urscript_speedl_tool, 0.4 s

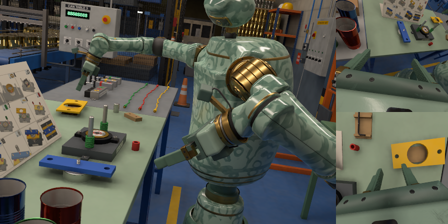R -349 327 1504, -35 93 -6, -16 1 99, 50. L 50 255 673, -67 59 45, 47 -14 87, 110. Base. Camera 470, 3 25 97, 99 -13 0

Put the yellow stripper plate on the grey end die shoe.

speedl(in_tool([0.015, 0.198, 0.118, -0.08, -0.03, 0.22]), a=5) # right
rq_move(140) # right
speedl(in_tool([0.000, 0.000, 0.000, 0.00, 0.00, 0.00]), a=5) # left
rq_move(0) # left
set_base([0.000, 0.000, 0.000])
